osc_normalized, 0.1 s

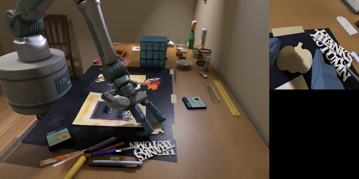R 666 -344 772, 60 -51 -61, -58 -81 10, 66. Camera 673 -793 1196, -12 85 -51, 99 14 0

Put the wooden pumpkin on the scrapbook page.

[0.002, 0.004, 0.015, -0.053, 0.035, 0.002, -0.32]
